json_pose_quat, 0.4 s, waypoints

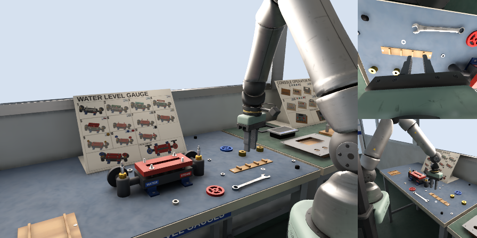R 174 -424 942, 0 0 -100, 66 75 0, 28. Camera 321 472 1262, 12 -96 -24, -99 -12 0
{"arm": {"position": [0.174, -0.424, 0.942], "rotation": [0.000, 0.352, 0.936, 0.002], "gripper": 0.028}}

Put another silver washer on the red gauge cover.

{"arm": {"position": [0.121, -0.438, 0.912], "rotation": [0.002, 0.441, 0.897, 0.000]}}
